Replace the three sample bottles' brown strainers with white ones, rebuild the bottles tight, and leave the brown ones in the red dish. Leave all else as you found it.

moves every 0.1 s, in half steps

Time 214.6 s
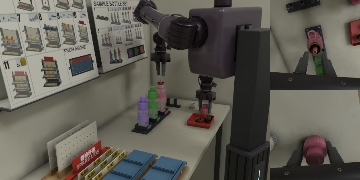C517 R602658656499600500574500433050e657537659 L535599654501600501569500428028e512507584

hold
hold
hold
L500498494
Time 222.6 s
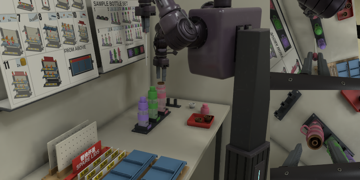C517 R535607654499600500537501407061e605511658 L513534628501600502567500425011e514464548

R501530499
hold
hold
hold
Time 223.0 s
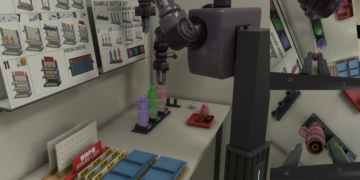C517 R535611654499600500537501407061e604513658 L513534628501600502567500425011e514464548

R500498497
R500498497500500500475
hold
hold
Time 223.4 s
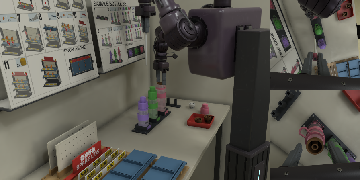C517 R535611654499600500537501407060e604513658 L513534628501600502567500425011e514464548

hold
hold
hold
R501496499
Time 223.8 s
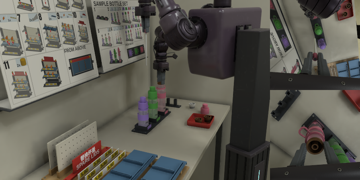C517 R535611654499600500537501407040e604513658 L513534628501600502567500425011e514464548

R501478499500500500496
R501458499
R507448496
R517452494
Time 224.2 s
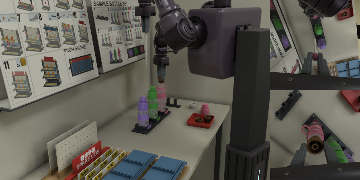C517 R536602654499600500537501407040e606509658 L513534628501600502567500425011e514464548

R539476488
R563506483
R577532477
R581548469
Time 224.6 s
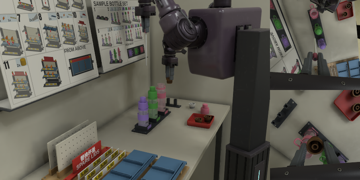C517 R547604651499600501537501407040e616509661 L513534628502600502567500425011e514464548

R577556462e546522513
R569558456
R564562453
R561564450
